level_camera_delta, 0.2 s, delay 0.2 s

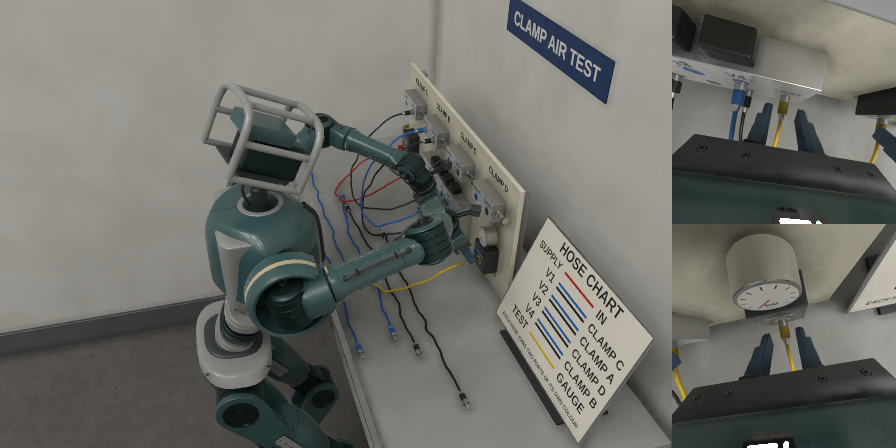R 313 1115 1424, 51 85 12, 23 0 -97, 33. L 274 1104 1598, 50 86 11, 22 0 -98, 32. Base. Camera 1228, -2 58 82, 100 4 0

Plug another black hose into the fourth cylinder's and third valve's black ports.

R461470477500513500499 L457454497501488500501 B500500500
